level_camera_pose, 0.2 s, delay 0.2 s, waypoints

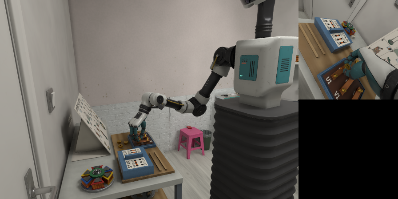R -67 428 934, 0 100 -1, -70 0 -72, 17, tips 15 30 124, 24 61 125, 7 64 125, -10 43 56, -22 41 51. Base. Camera 493, -1 23 97, 100 3 0
R483607483500600499430500428017t500500500i500500500m500500500r500500500l500500500 B500500500

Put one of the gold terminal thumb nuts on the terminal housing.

R483608483500600500401500513002t500510497i499497499m500493497 B500499500
